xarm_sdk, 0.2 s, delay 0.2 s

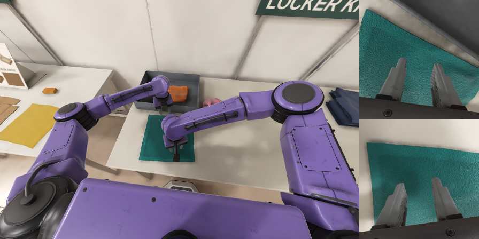R 327 53 900, 0 0 -100, -38 92 0, 39. L 532 147 899, 0 0 -100, 38 -93 0, 39. Base. Head 7 57. Camera 120 9 1483, 54 7 -84, 12 -99 0
right.set_servo_cartesian([326.7, 52.9, 899.6, -179.8, 0.1, -157.6])
right.set_gripper_position(355)
left.set_servo_cartesian([532.1, 146.8, 899.2, -179.8, -0.1, 22.1])
left.set_gripper_position(351)
base.move(0.0, 0.0, 0.0)
head.move(6.9, 57.2)

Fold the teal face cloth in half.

right.set_servo_cartesian([302.7, 91.0, 876.7, -179.8, 0.1, -169.9])
left.set_servo_cartesian([539.8, 122.2, 877.6, -179.9, 0.1, 10.1])
base.move(-0.1, 0.0, 0.0)
